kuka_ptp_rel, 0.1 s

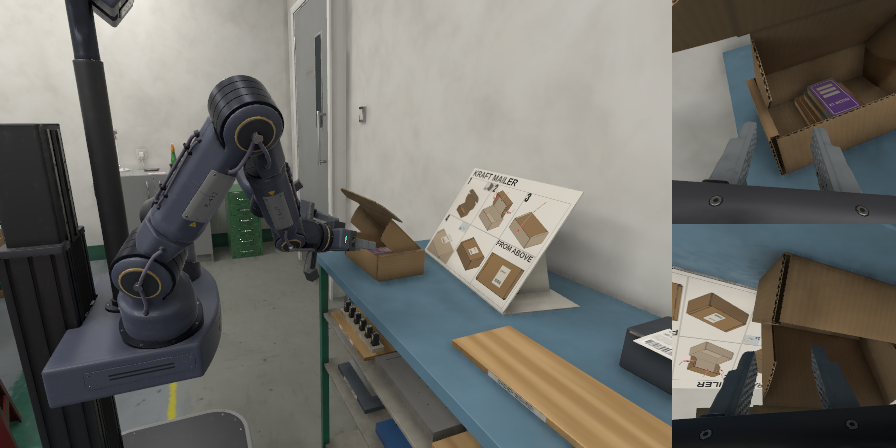R joints 14 31 28 131 10 -48 124, 532 -108 103, 91 24 -33, -33 91 -25, 45. L joints 27 37 44 131 17 -52 111, 531 103 104, 91 -24 -33, -33 -91 -25, 45. Torso joints 407. Base. Camera 159 -932 406, 33 91 -26, 94 -34 0

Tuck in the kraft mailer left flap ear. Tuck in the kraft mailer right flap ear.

R: PTP_REL {A1 0.66, A2 -3.12, A3 -0.41, A4 0.01, A5 -2.94, A6 5.41, A7 -2.83}
R: GRIP(49.1)
L: PTP_REL {A1 1.00, A2 -3.79, A3 -0.24, A4 0.30, A5 -1.45, A6 5.83, A7 -2.94}
L: GRIP(49.2)
